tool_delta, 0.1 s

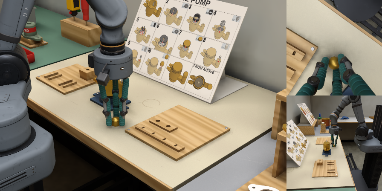R -81 616 1100, 0 100 0, -88 0 -48, 25. Camera 633, 0 44 90, 100 1 0

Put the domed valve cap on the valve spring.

R500500482500500498493
